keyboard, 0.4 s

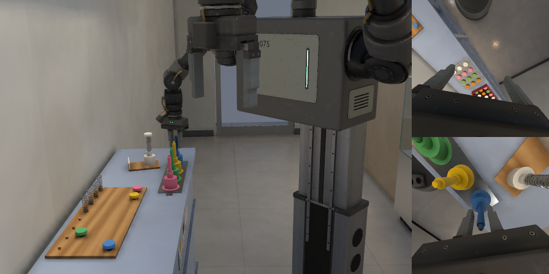R -147 559 1815, 0 100 0, -89 0 45, 30. L 22 132 693, 0 100 0, 66 0 -75, 110. Base. Camera 657, -1 28 96, 100 3 0

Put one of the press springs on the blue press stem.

R> r46
